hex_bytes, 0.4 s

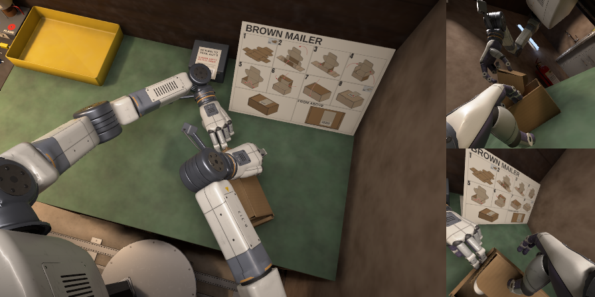R 55 801 236, 2 100 2, 87 -3 50, 59, tips 15 8 124, 23 81 125, 6 83 125, -10 40 65, -21 39 58. L -5 926 323, 25 73 -63, -27 68 68, 74, tips 15 -2 124, 24 -91 125, 6 -92 125, -10 -41 66, -22 -39 59. Base. Camera 1871, 1 94 33, 100 -1 0

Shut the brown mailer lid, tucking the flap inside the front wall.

82B6DF90F7BA8018018C98008008008008008008008008008017FF7F37FF8007F4800800800800800800610800800800800800800800800800800800800800800800800800800
